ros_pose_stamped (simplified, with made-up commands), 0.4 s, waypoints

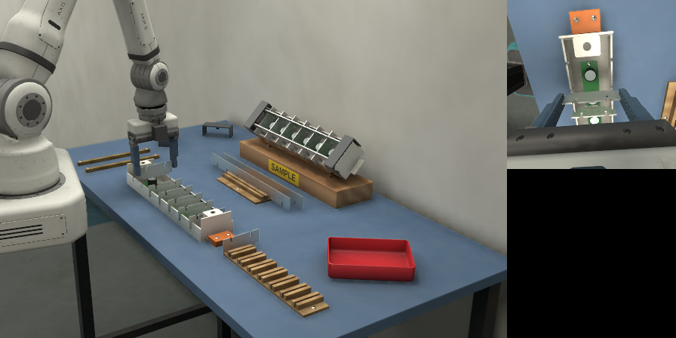R 369 193 69, 1 0 -100, 98 21 1, 86. Base. Camera 35 -1371 670, 33 87 -36, 94 -35 0
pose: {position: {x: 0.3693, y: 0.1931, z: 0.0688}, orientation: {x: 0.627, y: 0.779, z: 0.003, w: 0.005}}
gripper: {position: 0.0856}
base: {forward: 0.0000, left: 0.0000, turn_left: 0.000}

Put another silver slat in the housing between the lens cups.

pose: {position: {x: 0.3699, y: 0.1935, z: 0.0650}, orientation: {x: 0.630, y: 0.777, z: 0.002, w: 0.004}}
gripper: {position: 0.0760}
base: {forward: 0.0006, left: 0.0000, turn_left: 0.000}
